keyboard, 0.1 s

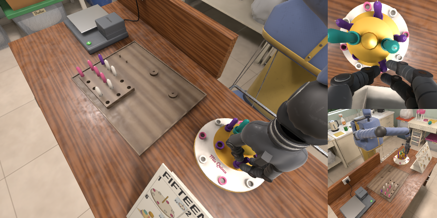R 214 443 99, 4 100 -2, 73 -4 -68, 5, tips 0 -15 176, 15 17 179, -15 7 176. Camera 594, 0 86 50, 100 0 0

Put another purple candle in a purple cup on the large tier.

> z7 thumb 0 -1 0 index 0 1 -1 middle 0 1 0
